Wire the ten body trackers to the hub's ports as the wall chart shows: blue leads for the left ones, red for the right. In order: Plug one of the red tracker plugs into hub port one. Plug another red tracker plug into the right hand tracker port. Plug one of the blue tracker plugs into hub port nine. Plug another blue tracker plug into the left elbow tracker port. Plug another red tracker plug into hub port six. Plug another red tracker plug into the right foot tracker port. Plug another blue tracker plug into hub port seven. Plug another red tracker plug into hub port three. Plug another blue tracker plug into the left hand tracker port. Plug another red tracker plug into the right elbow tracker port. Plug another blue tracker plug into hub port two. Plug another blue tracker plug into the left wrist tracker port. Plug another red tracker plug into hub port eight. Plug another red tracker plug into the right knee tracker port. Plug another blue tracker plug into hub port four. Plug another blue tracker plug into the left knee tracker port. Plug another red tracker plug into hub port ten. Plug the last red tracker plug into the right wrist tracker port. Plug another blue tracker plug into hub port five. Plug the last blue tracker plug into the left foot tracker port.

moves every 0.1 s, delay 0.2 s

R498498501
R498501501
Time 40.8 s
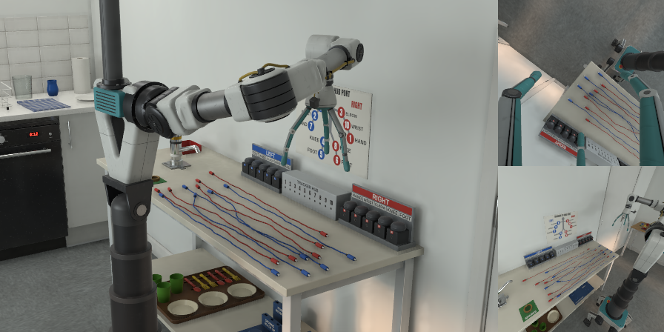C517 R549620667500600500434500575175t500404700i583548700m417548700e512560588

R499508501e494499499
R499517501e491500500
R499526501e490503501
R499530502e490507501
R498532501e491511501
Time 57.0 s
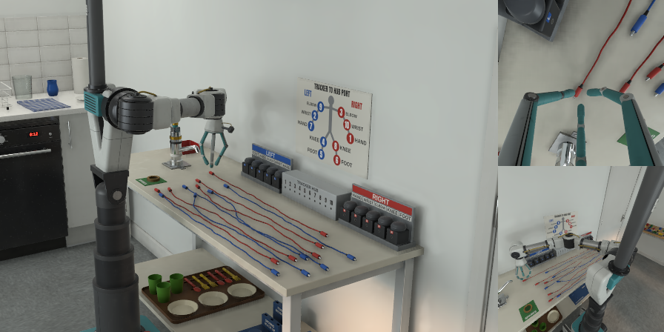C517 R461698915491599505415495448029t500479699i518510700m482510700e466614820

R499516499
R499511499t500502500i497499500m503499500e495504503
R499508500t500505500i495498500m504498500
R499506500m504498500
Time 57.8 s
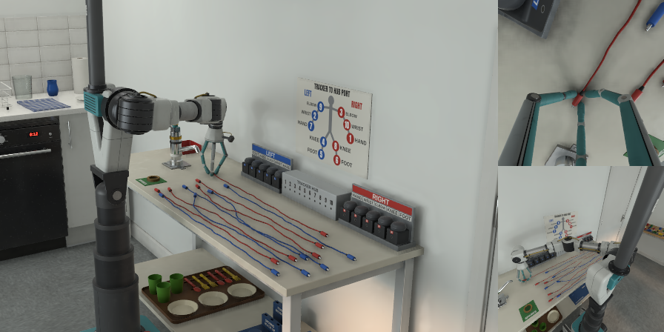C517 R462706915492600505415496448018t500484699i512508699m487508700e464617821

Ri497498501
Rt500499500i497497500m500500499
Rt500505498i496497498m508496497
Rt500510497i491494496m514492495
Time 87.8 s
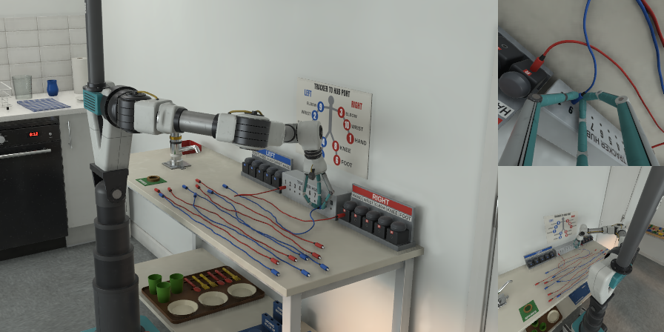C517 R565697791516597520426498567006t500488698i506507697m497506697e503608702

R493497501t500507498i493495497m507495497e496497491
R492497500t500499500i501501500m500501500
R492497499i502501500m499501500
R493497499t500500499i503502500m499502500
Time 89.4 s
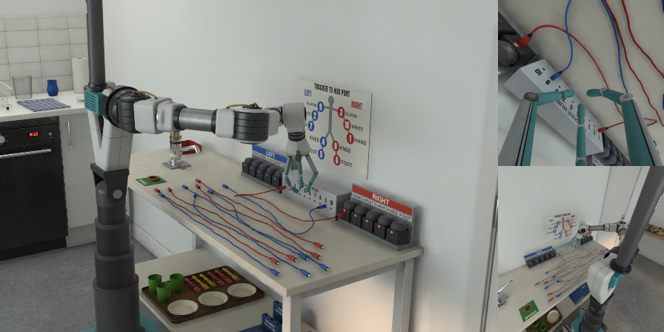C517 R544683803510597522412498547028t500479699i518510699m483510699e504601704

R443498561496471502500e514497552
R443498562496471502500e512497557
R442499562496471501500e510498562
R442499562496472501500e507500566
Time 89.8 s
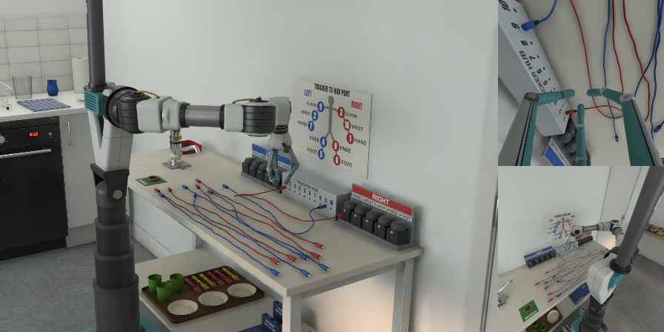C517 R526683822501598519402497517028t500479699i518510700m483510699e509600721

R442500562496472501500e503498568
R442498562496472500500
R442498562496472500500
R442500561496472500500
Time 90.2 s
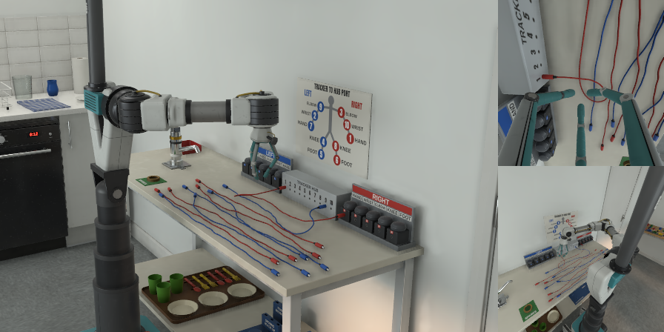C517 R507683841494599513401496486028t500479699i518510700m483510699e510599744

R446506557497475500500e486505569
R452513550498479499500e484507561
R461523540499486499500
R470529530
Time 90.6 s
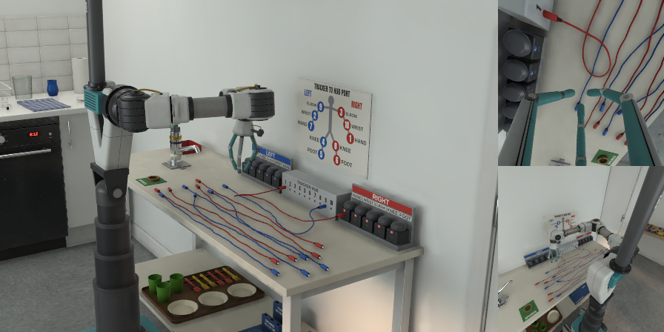C517 R489684860491599506410495457028t500479699i518510700m483510699e506600768

R480529520
R487523512
R493513507
R496506503
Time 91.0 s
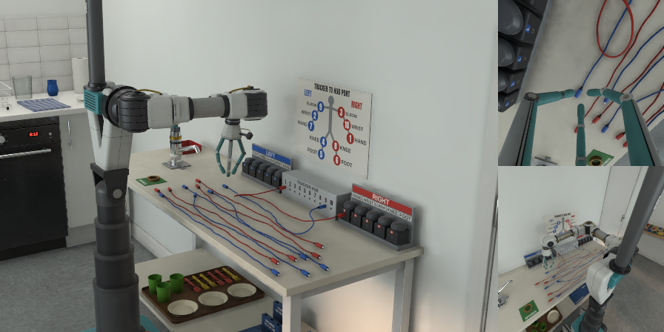C517 R480693870491600505414495449028t500479699i518510700m483510699e502605777

hold
hold
hold
R498503500
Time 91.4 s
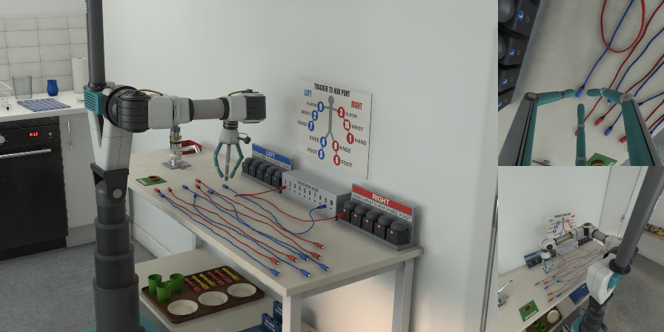C517 R479696871492600505414495449028t500479699i518510700m483510699e502607778

R497508500
R496516500
R496520500
R496521500
R497519500
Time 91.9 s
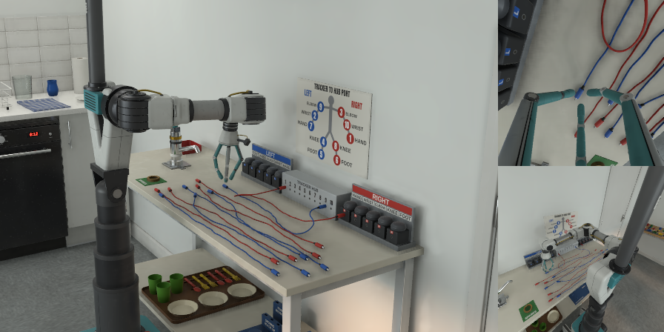C517 R478699871492600505414495449028t500479699i518510700m483510699e502609778

R498514500
R499510500t500503500i497499500m502499500
R499507500t500505500i496498500m504498500
R499506500t500505500i496497500
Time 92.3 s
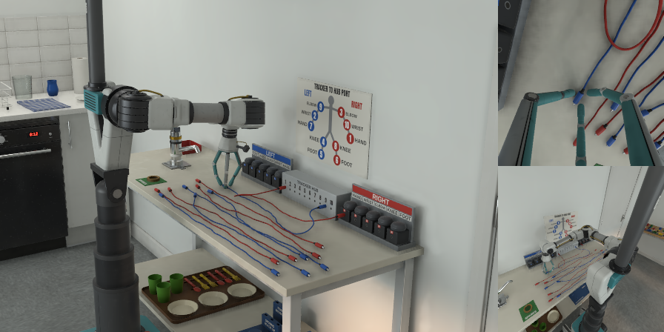C517 R478705871492600505414495449028t500479699i518510700m483510699e501612779

R498506500t500505500i496497500m504498500e499502503
R498506500t500505500i497497500m504498500e500501500
Ri497497500
R497506499t500499500i497498500m499500500
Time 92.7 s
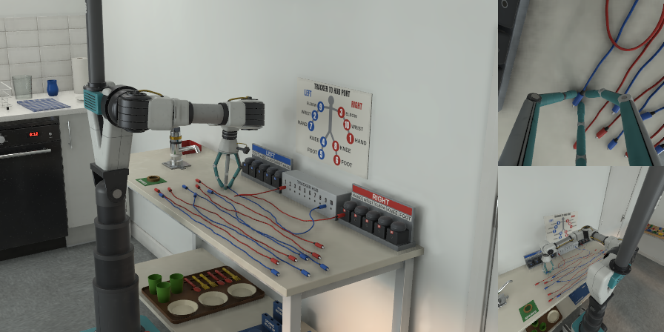C517 R478706871492600506414496449018t500485699i512508699m487508699e501612779

Rt500502499i498498499m503497498
Rt500508498i492495497m510493496
Rt500513496i487492495m516490494
Rt500514496i486491494
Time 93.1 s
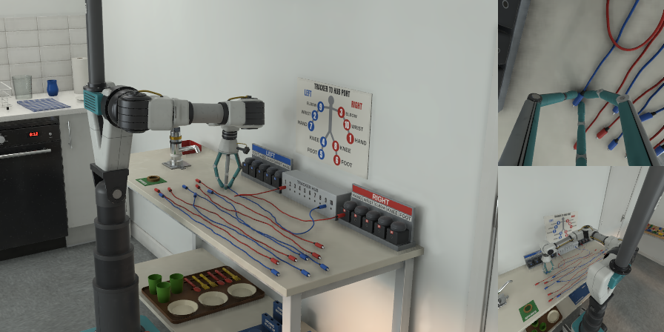C517 R478706871492600506414496449015t500486699i511507698m488508699e501612779

R496504498t500513496i487490495m510491496
R496501498m507491496
R496497498i489490495m507490496
R497493499499501501500
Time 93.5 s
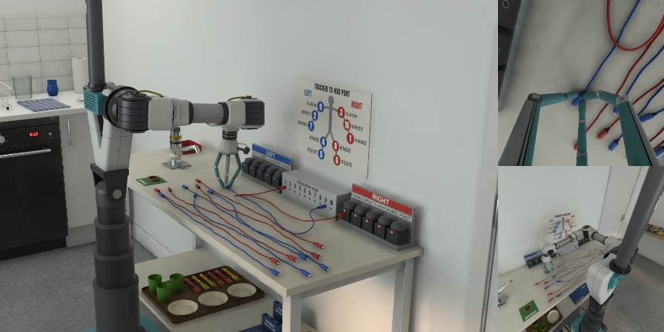C517 R478706871492600506414497449009t500487698i508506698m494506698e501612779

R499487500499505501500
R502481502500511500500t500510497i496492497m502494498
R504476502501520500500i496491497
R506473503501528500500t500511497m501493499
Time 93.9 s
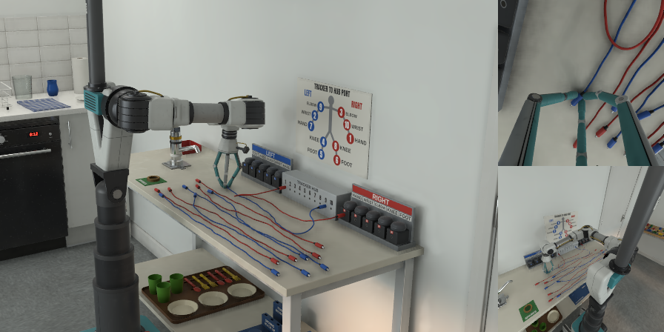C517 R478704871492600505413495451009t500486698i507506698m493506698e501611779

R507472504501533500500e503485495
R507472504501536500500e503484494
R509475505501538500500e502486497
R511479505501538500500e502490496
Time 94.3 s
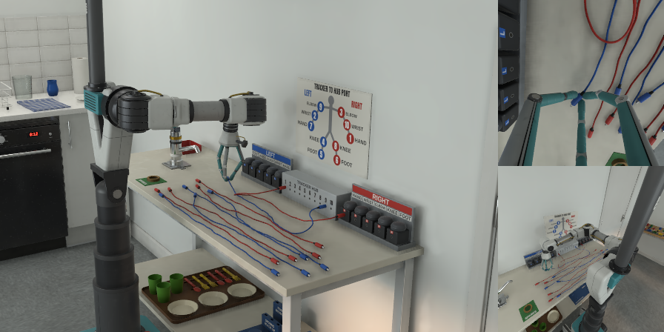C517 R480696872494599509402496479010t500486699i508506698m492506698e503606777

R514488505501537500500t500512496i496491497e501495498
R517495505501536499500
R520501505501536499500
R521505505501536499500i497490497m500493499
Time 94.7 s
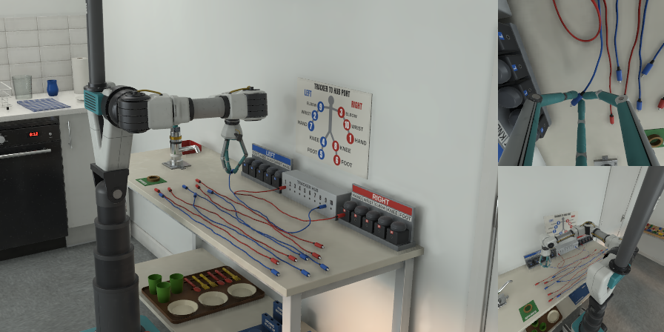C517 R485690874498599512402496521010t500486699i508506698m492506698e503603776

R522507505501534499500
R522509506501531499500
R523511508500525499500
R523514510500518499500e495507511
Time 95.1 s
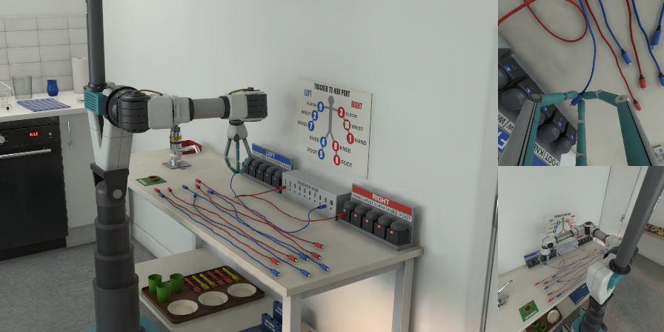C517 R492692875503599512418496557010t500486699i508505698m492505698e503605776

R519513510
R514510509
R507506505
hold
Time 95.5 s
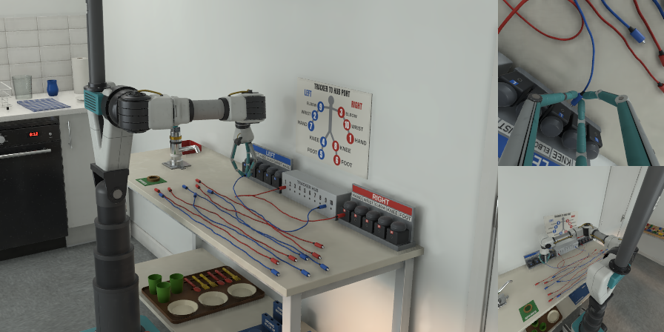C517 R500696878506599511430496572010t500486699i508505698m492505698e501607780

R500500501
hold
hold
R503499503500504500500t500515495i493489496m503491498
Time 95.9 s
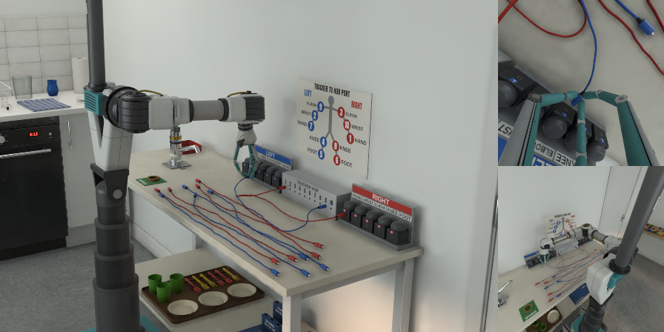C517 R501697879507599511431496572010t500486699i508505698m492505698e501608780

R507499505500506500500t500522492i484483491m513484493
R507499506500506500500t500526489i480480488m517482490
R505499505m517482490
R504499504t501527489i481480488m516482490
R503499503500500499500m515482491
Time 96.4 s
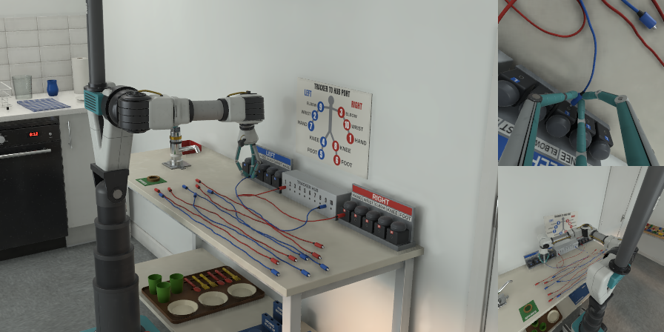C517 R503697881507599511435496576007t500486699i507505698m494505698e500608782

R503499502501498497500
R503499502503496496500
R504499502504494494500t501529488i480478487m516481490
R505498503504494494500t501532485i476476483m520479487
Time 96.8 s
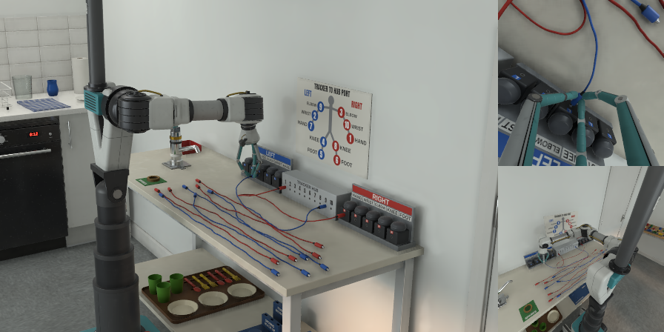C517 R505697881508599511434497575007t500487698i507505698m494505698e500609782

R505498504505494493500t501535483i472474481m523477485
R506497505505494494500i470473479m524476484
R507497506505494494500t501533485
R509497507504495495500t501533485i470472479m523476484
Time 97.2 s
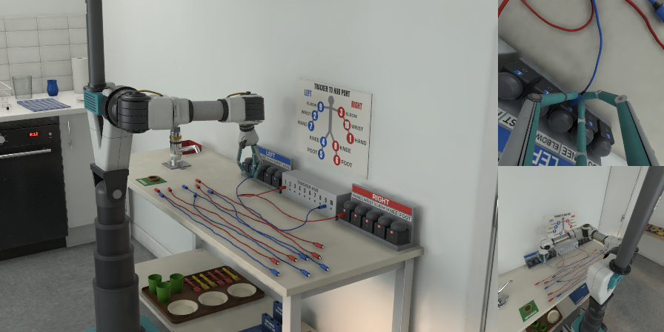C517 R505698882513598516429498571006t500487698i507505698m495504698e501609779

Rt500532486i465479479m533480479
hold
R506497505
hold
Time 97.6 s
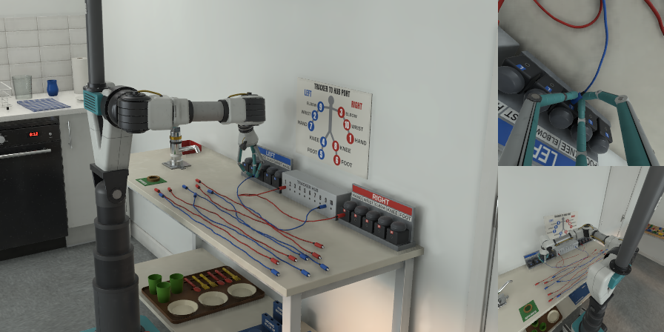C517 R507697882516597520426498567006t500487698i506506697m497505697e502609778

hold
R501497503
R497497501t500524491i473482486m523483486
R495497499t500508497i491494496m508494496
R494498499t500499500i501500500m500501500
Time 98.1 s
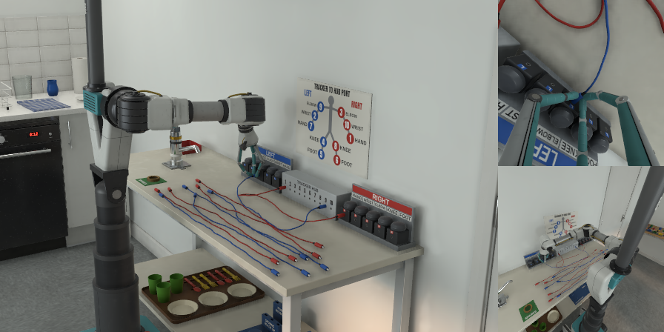C517 R507697882516597520426498567006t500488697i506507697m497506697e502609778

R494498498t500499500i502501500m499501500
R494498498t500499500i502501500m499501500
R494496498i502501500
R495492498m499501500
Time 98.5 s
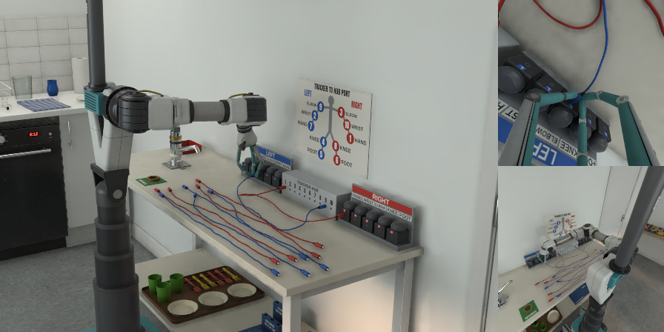C517 R506697882517596521426499567010t500485698i508508698m496507697e502609777

R493483497e502488496
R490474496500499500500t500499499i502501500m498501500
R484467495500495500500t500496501i506502501m491503501
R478466496499490501500i507502502m489503502
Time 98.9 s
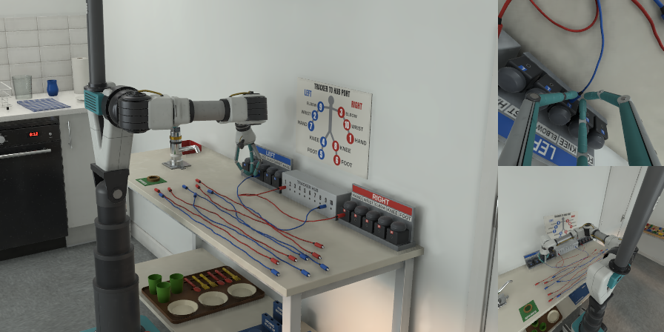C517 R504693881517596521426498567012t500485697i510509698m495507697e503606776

R470472499498481502500t500496502i506501502m491502502
R463482503496473503500m495501501
R459490506495467503500i502500500
R456496508495463503500
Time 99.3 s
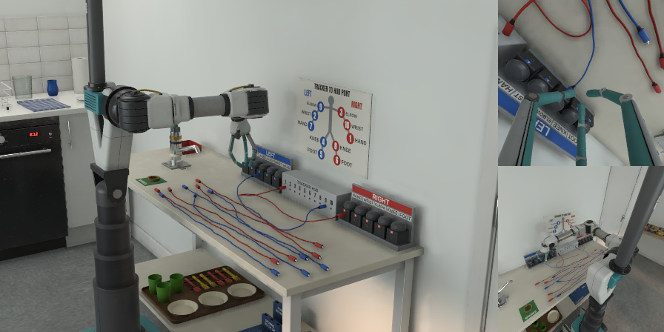C517 R495684880512597522415498553027t500480699i517510700m484510699e504601775

R455498510495461503500m499500500e492498518
R455499510495460502500e490499522
R455499510495460502500e488498525
R454499510494461501500
